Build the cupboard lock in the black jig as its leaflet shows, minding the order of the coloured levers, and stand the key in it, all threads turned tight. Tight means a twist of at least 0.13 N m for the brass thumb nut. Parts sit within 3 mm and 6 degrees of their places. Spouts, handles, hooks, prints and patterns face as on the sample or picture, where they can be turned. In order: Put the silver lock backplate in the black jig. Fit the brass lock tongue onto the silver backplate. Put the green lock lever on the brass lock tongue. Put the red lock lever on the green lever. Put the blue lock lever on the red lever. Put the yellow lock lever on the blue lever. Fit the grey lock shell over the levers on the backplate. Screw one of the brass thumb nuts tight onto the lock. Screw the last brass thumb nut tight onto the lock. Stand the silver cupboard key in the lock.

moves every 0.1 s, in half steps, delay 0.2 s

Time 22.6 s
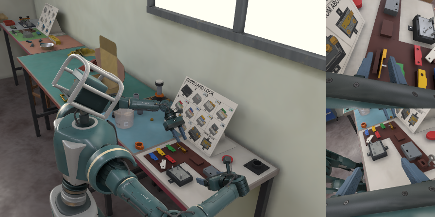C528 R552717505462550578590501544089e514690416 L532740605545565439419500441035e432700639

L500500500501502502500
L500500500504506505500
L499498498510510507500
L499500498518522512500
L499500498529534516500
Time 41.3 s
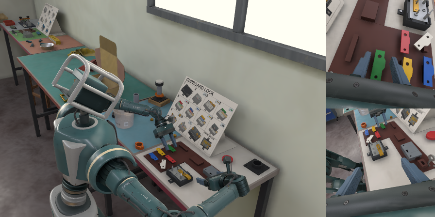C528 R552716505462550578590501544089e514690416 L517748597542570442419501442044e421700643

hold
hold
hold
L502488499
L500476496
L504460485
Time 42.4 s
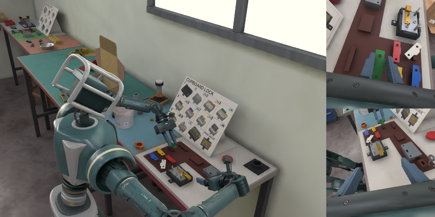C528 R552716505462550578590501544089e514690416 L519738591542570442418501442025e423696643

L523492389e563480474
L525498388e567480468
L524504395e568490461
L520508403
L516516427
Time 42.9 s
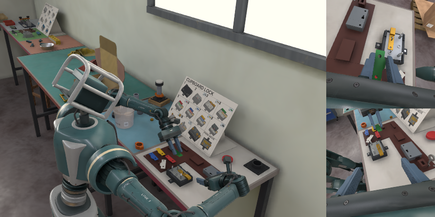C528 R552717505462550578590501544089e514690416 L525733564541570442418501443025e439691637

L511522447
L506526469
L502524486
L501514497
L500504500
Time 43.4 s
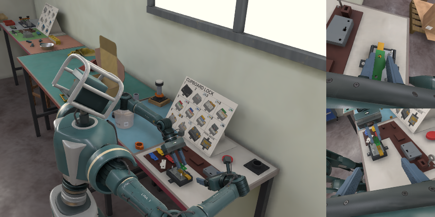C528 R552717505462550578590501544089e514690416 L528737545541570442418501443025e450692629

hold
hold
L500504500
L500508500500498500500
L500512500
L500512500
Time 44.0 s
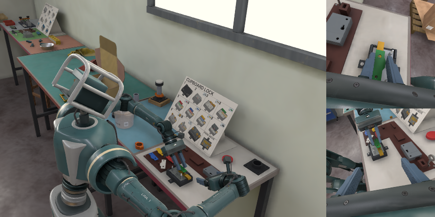C528 R552716505462550578590501544089e514690416 L529740545542570442418501443025e451693628

L500512500
L500512500
L500512500
L500512500
L500508500
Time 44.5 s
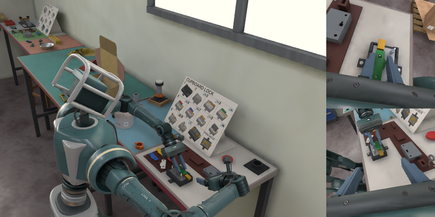C528 R552716505462550578590501544089e514690416 L529743545542570442419501442025e451695628

hold
hold
L500500500500500500508
hold
hold
hold
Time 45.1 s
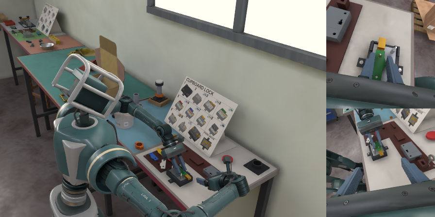C528 R552716505462550578590501544089e514690416 L529744545542570442419501442027e451696628

L501494502
L498484505
L493474514
L487466530
L478470554497500499503
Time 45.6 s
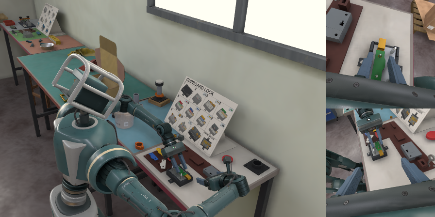C528 R552717505462550578590501544089e514690416 L528742546542570442419501442033e450695628

L466480576495500498500
L459492590495500498500
L459500590497500497500
L466508576497500497500e431506531
L477516556e450506520
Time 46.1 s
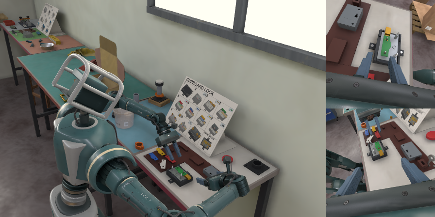C528 R552716505462550578590501544089e514690416 L521736564543567440419501442036e437695638

L486522532
L494526516
L498520505
hold
L500504500
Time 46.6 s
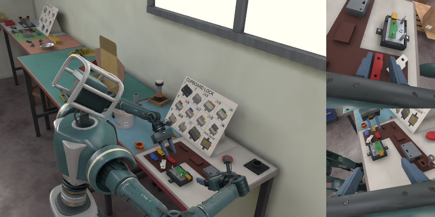C528 R552716505462550578590501544089e514691416 L516741574544566439419500442036e425697642

hold
hold
L503510497
L506520493
L504526494497500499500
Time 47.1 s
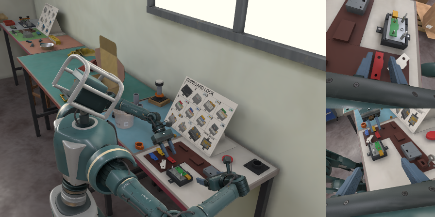C528 R552716505462550578590501544089e514691416 L516742574544566439419501442036e425698642

L501524497
L500516500500500500500
hold
hold
L500500500500500500485
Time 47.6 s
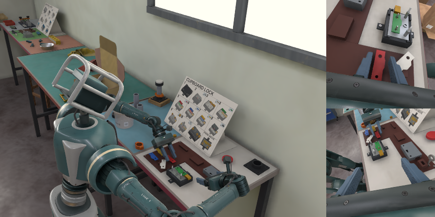C528 R552716505462550578590501544089e514691416 L517748573544566439419500442036e426701641

hold
hold
hold
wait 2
L499488498
L500474496
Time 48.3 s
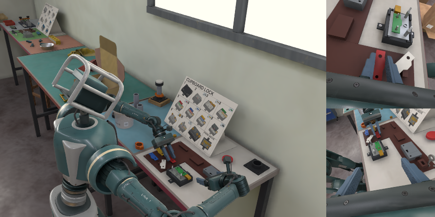C528 R552716505462550578590501544089e514691416 L517748573544566439419500442023e426701641

L506456489
L512444477
L522446451
L531460427
L541480410
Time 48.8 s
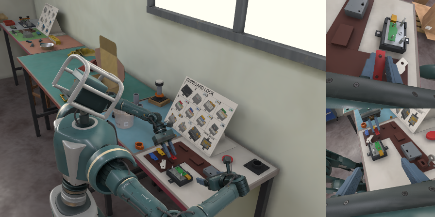C528 R552716505462550578590501544089e514691416 L518739571544566439419500442023e428697641

L543496409
L533508422
L522514446e542496471
L513520470
L505522487
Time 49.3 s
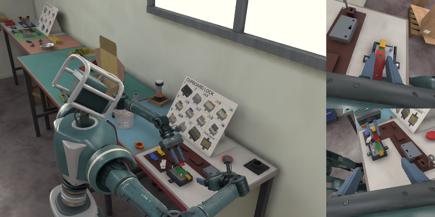C528 R552717505462550578590501544089e514691416 L527735549544566439419500442023e446694632

L500516496
L500506500
hold
hold
L500504500500502500500
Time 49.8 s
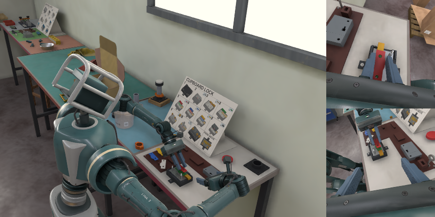C528 R552716505462550578590501544089e514690416 L529739545544566439419500442023e449695629

L500510500
L500514500
L500514500
L500514500
L500514500
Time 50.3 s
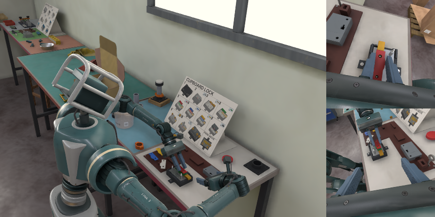C528 R552716505462550578590501544089e514690416 L529741545544566438418500442023e449696629

L500510500
hold
hold
L500502500500500500507
hold
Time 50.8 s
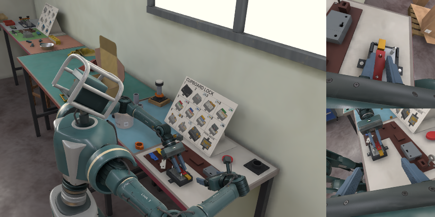C528 R552716505462550578590501544089e514690416 L529743545544565438418501443023e449697629

hold
hold
L500492500
L500482500
L496470506
L485462515
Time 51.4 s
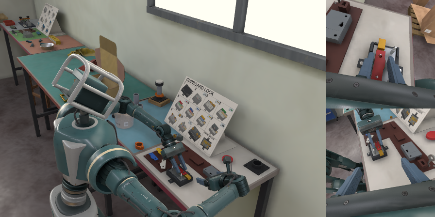C528 R552716505462550578590501544089e514690416 L529743545544565438418501443030e449697629

L469464529498502501500
L453474543
L438484558497504499514
L426492570497506497500
L420498575497506497500e393506545
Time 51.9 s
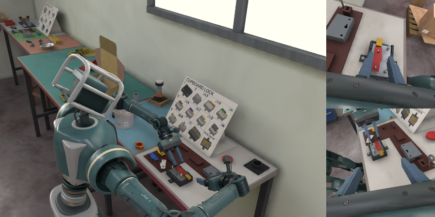C528 R552716505462550578590501544089e514690416 L523735551543565438418500443030e442694635

L417502579497506499500e388500539
L421504573497504499500
L430508564497504499500
L447518548
L463530534500504500500
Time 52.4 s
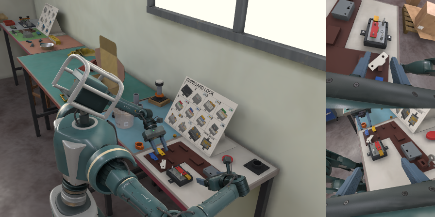C528 R552717505462550578590501544089e514691416 L502734571542562434416500446044e414695646

L478534521
L491532510
L499522503498500501500
L502512499
hold
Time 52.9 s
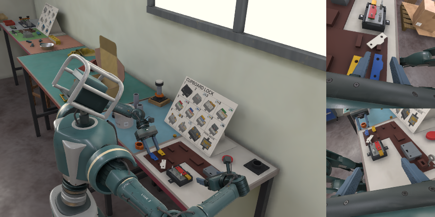C528 R552716505462550578590501544089e514691416 L493741579541562433414501448044e402698646

L500500500
hold
L501504497
L504514494502500499500
L504524494
L503526497
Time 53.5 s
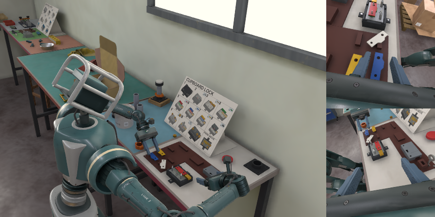C528 R552716505462550578590501544089e514691416 L493742579541562433414500448044e403698646

L501520497
hold
L500502500
L500500500500500500479
hold
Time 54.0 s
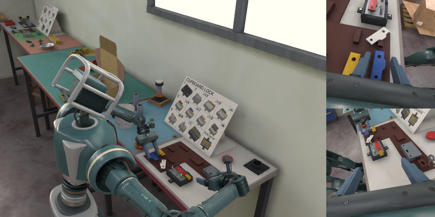C528 R552716505462550578590501544089e514691416 L494747578541562433414501448044e404701646

hold
L500500500
hold
hold
L500490500
L504478498
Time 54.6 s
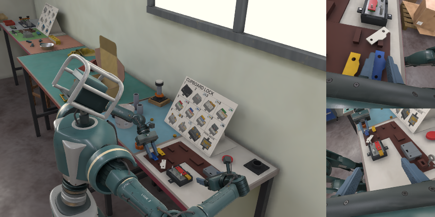C528 R552716505462550578590501544089e514691416 L494747578541562433414501448026e404701646

L509462491
L519452483500498500500
L533448470
L545452458500498500500e561480495
L560466443500496500500e580482488
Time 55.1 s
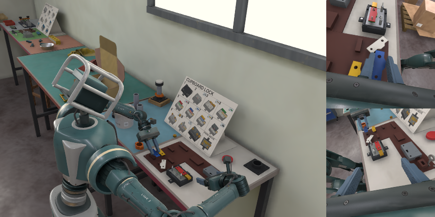C528 R552716505462550578590501544089e514691416 L497739575542562433415501447026e406698646

L572480431500494500500e598484478
L579492426
L579498427499496498500
L573504433499494498500
L564510441
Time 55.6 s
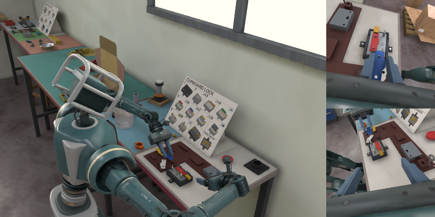C528 R552717505462550578590501544089e514690416 L515732558543562435416500445026e428694641

L548516455
L534522467500498500500
L519526483
L508524494502498499500
L502514499
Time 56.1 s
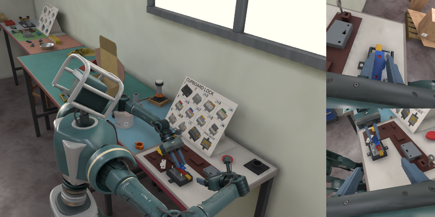C528 R552716505462550578590501544089e514690416 L528736545545562436418500443026e446696631

L500504500
hold
hold
L500504500
L500508500497498499500
L500512500
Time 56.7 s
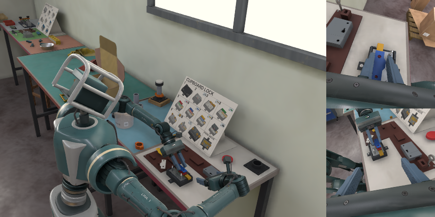C528 R552716505462550578590501544089e514690416 L528739545546562436418501442026e448697630

L500512500
L501512502
L500510500
L500506500
hold
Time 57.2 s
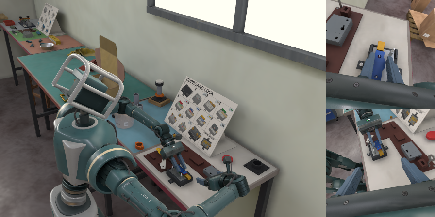C528 R552717505462550578590501544089e514690416 L528742545547561436419501442026e447699630

L500502500
hold
hold
hold
L500502500500500500507
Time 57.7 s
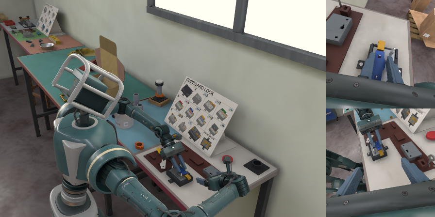C528 R552716505462550578590501544089e514690416 L529742545547561436419501442026e447699630

hold
L500500500
hold
L500492500
L500482500
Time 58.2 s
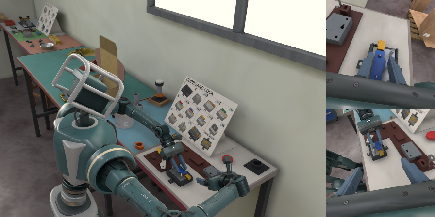C528 R552717505462550578590501544089e514690416 L528743545547561436419501442033e447700630

L496470506
L489460520500502500500
L477464541500504500500
L463476560497504499500e445490538
L454484579497504499509
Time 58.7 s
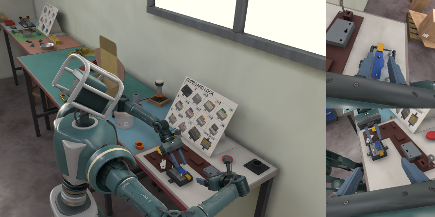C528 R552716505462550578590501544089e514690416 L527736548546561436418501442033e446697632

L447492592497506499500
L441498599497508499500
L438502602497508499500
L444504595497506499500
L452510585497506499500
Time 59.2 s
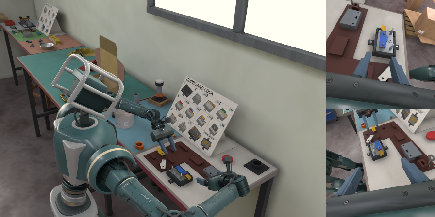C528 R552716505462550578590501544089e514690416 L513733571544559432416501446042e425697642

L462520567497504499500
L473530547497504499500
L484536527
L494534511
L499524503
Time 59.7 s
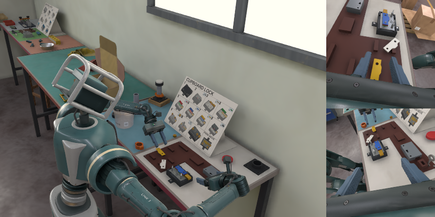C528 R552716505462550578590501544089e514690416 L503738589541557429413500450042e407701645

L500512500
hold
hold
hold
L502508495
L505520491
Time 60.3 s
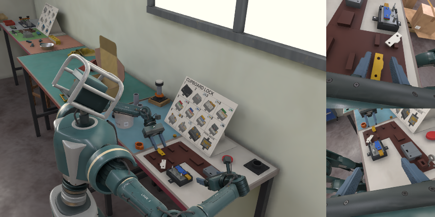C528 R552716505462550578590501544089e514690416 L502742590541557429413500450042e406703645

L504526494
L503524497
L502516499e504498500
L500506500e503494501
hold
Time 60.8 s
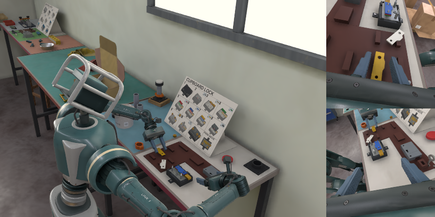C528 R552716505462550578590501544089e514690416 L503747588541557429413500450042e408705644

L500500500500500500480
L500500500
hold
hold
hold
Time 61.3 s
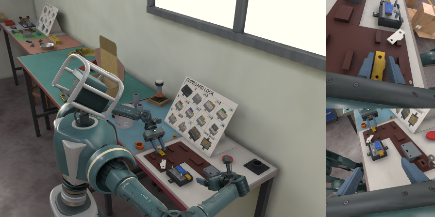C528 R552717505462550578590501544089e514690416 L503747589541557429413500450026e408704644

hold
L500490500
L501478497
L508460488
L515448476500498500500
L526446456
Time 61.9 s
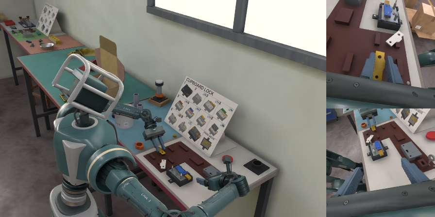C528 R552716505462550578590501544089e514690416 L503744588541557429414500450024e408704645

L535452441500496500500
L545466423500496500500
L552482411500494500500
L558492404500494500500
L556498405500494500500e585482471
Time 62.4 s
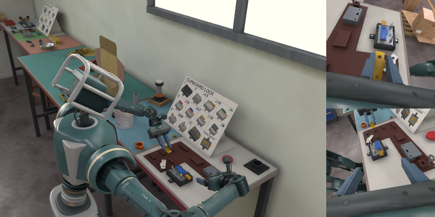C528 R552716505462550578590501544089e514690416 L512733573543557430415500447024e418699644

L551504414500494500500
L548510422
L537518440499496498500
L525522458499496498500
L514524476
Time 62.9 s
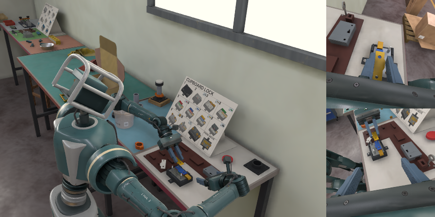C528 R552717505462550578590501544089e514690416 L526733550546557432417500444024e440696635

L506524489
hold
L500506500
hold
hold
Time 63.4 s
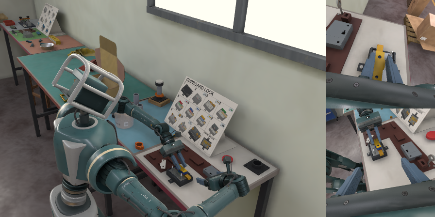C528 R552716505462550578590501544089e514690416 L529738545547557433418501443024e446699631

L501502502
L501506502
L500510500
L500510500
L500510500
L500508500
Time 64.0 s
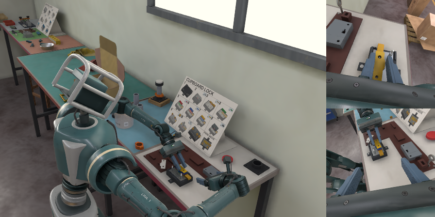C528 R552716505462550578590501544089e514690416 L529740545547557433418501443024e446699631

hold
hold
R502504510497498499483 L500502500501498502508
R505508526494498496500 L500500500
R511516550491496495500 L500490500500500500500
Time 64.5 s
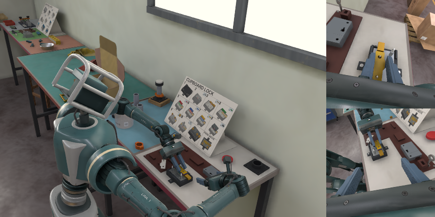C528 R552716505462550578590501544089e514690416 L529741545547557433418501443024e446700631

R516524571486494493500 L496474502
R521534591481492491500e561516582 L492450508
R524538603479490487500e560512596 L489428514
R525540609479490487500e557508608 L486406517500498500500
R525542611479492487500 L481396522
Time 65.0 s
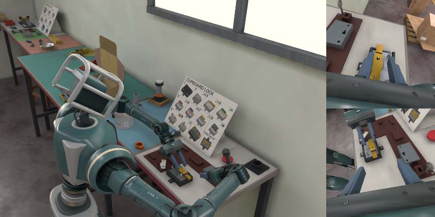C528 R555722520461560570588501548072e524694429 L528736546548557433418500442032e445697632

R523542606481492487500 L471396533497496499500
R520542594484492488500 L459406545497496499500
R516542571490496491500 L445424559497494499500
R513542549 L437444570497494497500
R508540527499500498500 L428466580497492497500e388496539
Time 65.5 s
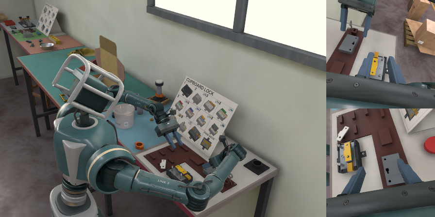C528 R561733548462575554583501556072e536696459 L521710554550556434420500440032e436685639

R503532512 L425484583497492497500e380504529
R502516504 L424496584497492497500e376512520
R500506500 L425504582497492499500e378512511
L429508577497492499500
L437510570498494496500
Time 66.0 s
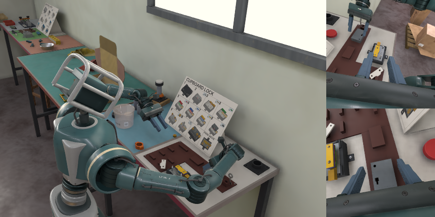C528 R563742555463577552582501557072e536699468 L503701575556553437425500434032e407684647

L446514561499496498500
L454516553497496499500
L466518537497496499500
L479514522
L491508510
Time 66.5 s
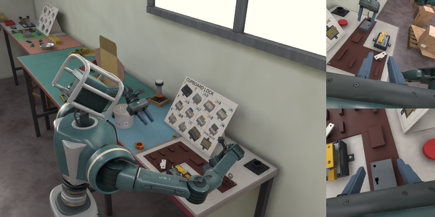C528 R563741555464577552583501556072e536699468 L486704593561551439429500429032e380686645

hold
hold
hold
R499508503 L500500500
R497518503
R495526504
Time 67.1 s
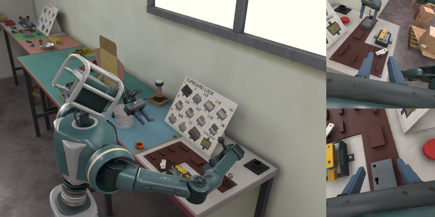C528 R563741555464577552583501556072e536699468 L484706596562550439430500429032e376686644

R497528503
R499526503
R500522500
R500512500
hold
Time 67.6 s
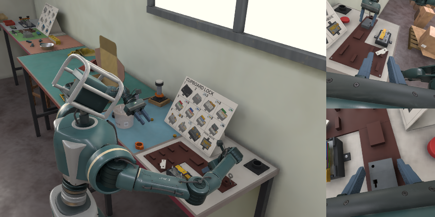C528 R562747556464577552583501556072e536701468 L484706596562550439430500429032e376686644

hold
R500500500500500500479
hold
hold
hold
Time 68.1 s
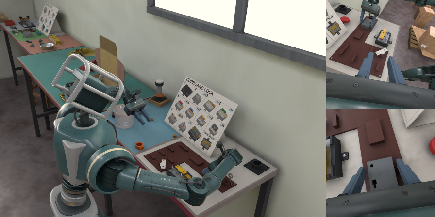C528 R562749556464577552583501556065e536702469 L484706596562550439430500429032e376686644

hold
hold
R500500500500500500495
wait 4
R500488500
R497474499
R490448498
R477430497
R457424497
